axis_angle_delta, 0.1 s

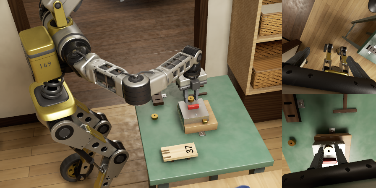R 412 -397 904, 0 0 -100, 99 -12 0, 33. L 359 183 1137, 0 0 -100, 0 -100 0, 110. Camera -181 -1343 1873, 29 71 -64, 90 -43 -7

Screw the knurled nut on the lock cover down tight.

right rotation: 0.00 0.00 1.00 28.0
left position: 0.0 0.0 0.0; rotation: 0.01 0.08 1.00 0.1
